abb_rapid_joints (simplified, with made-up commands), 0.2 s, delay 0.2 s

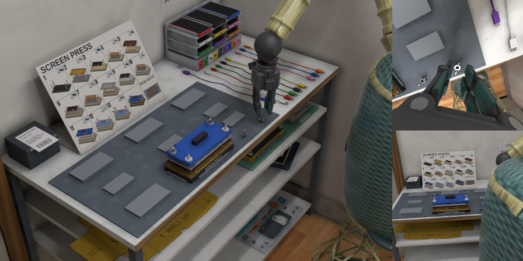R joints 150 30 28 136 -60 -45 118, 506 -160 64, 0 1 -100, -80 -60 -1, 26. Torso joints 491. Base. Camera 80 1346 1107, 33 -74 -59, -91 -40 0
MoveAbsJ [150.2,30.0,27.9,136.1,-60.4,-44.8,118.2], v10, fine, tool0;
g_MoveTo 25.7;
Set_torso [490.9];
Set_base [0.0,0.0,0.0];

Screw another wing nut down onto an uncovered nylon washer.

MoveAbsJ [149.3,29.2,27.3,136.1,-61.3,-43.6,118.7], v50, fine, tool0;
